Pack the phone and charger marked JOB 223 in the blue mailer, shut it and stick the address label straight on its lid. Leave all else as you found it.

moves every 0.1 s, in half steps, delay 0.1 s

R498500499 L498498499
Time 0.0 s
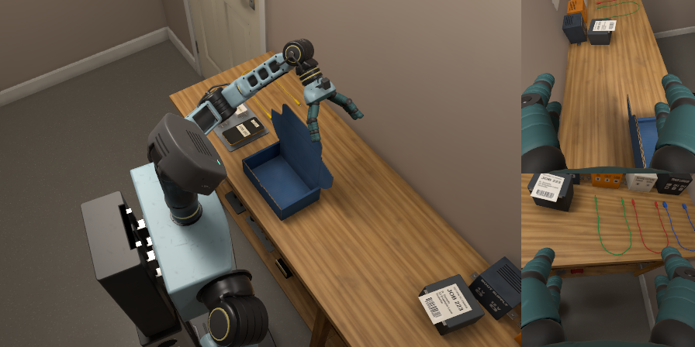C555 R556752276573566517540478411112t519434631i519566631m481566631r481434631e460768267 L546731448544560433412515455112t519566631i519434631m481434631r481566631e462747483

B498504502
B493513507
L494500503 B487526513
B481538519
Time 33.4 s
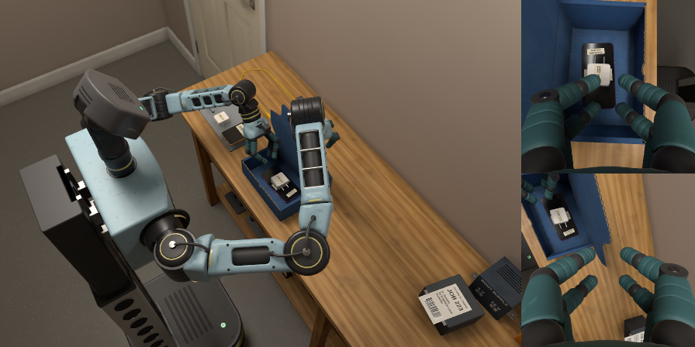C555 R532734440525590535589464529026t519479631i519521631m481521631r481479631e518712353 L497785466533580449416499445023t519520631i519481630m481481630r481519630e405765503

R462508599487486460500 L463504535473504482500
R458520601488488463500 L461508535476504485500
R462526587490490470500 L463514532484504491500
R470524565494492478500 L471518525492502494500
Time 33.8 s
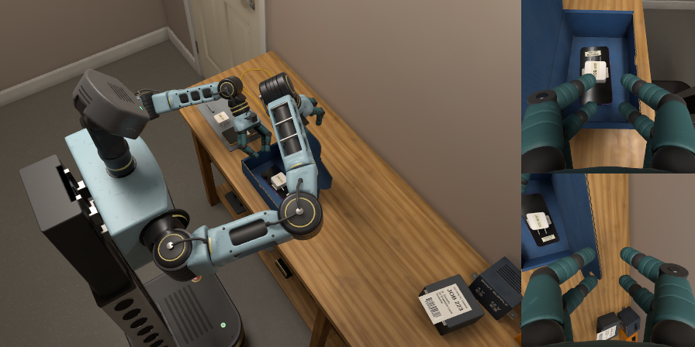C555 R526736459544585529575447540026t519479631i519521631m481521631r481479631e514708372 L491786472539566436415500447026t519521631i519479631m481479631r481521631e394767504

R483516535 L482514514
hold
R500500497501498498500
hold
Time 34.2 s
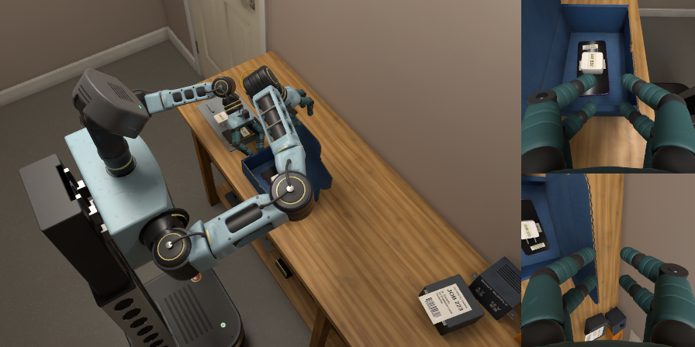C555 R523739466549582529570443543026t519479631i519521631m481521631r481479631e512708376 L488788475540564435415500448026t519521631i519479631m481479631r481521631e391767504

hold
hold
hold
hold
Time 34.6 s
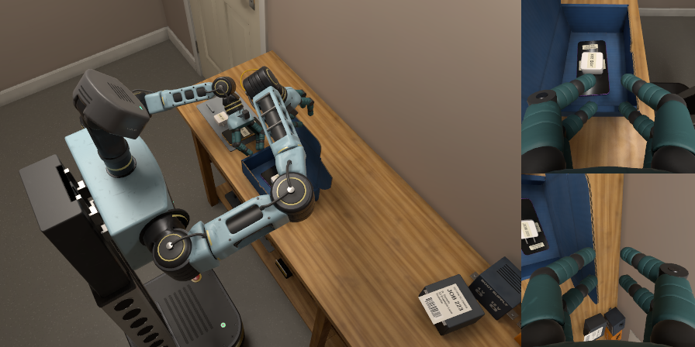C555 R523738466549582529570443543026t519479631i519521631m481521631r481479631e512708376 L488788475540564435415500448026t519521631i519479631m481479631r481521631e391767504

L501498496
hold
hold
hold
R500512497 L501508496
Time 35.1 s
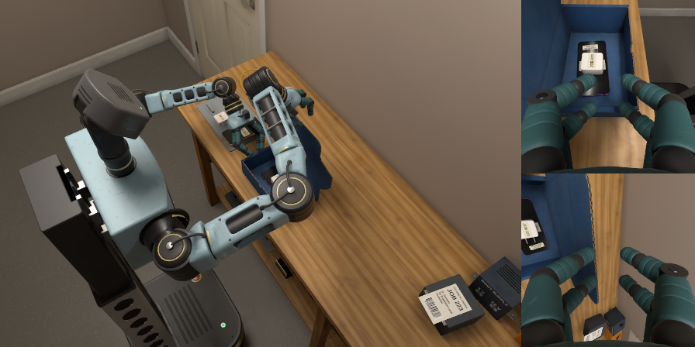C555 R524738466549582529570443543026t519479631i519521631m481521631r481479631e512708376 L488788475540564435415500448026t519521631i519479631m481479631r481521631e391767504

R501524496502500501500 L499514494
R502532494 L499516494
R502534494t500505500i500495500m500495500r500505500 L500514497
R501534496 L500512497
